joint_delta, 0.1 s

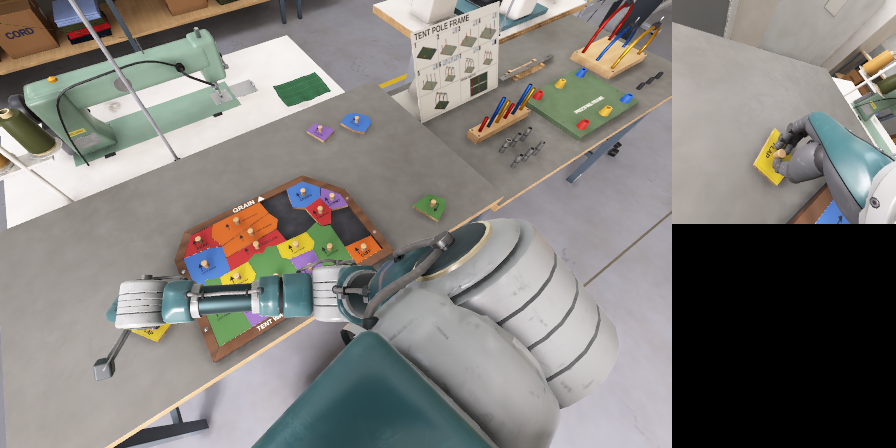R joints 24 3 -52 88 7 -66 24, 490 147 27, -1 0 -100, 86 51 -1, 12, tips 15 34 125, 24 60 125, 6 61 125, -10 41 66, -21 39 60. Torso joints 811. Base. Head -44 59. Camera 101 -48 696, 36 -36 -86, -70 -72 0

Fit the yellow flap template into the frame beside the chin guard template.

R499499499500499500501490t500506500i500495500m500495500r500500500l500500500 B500500500
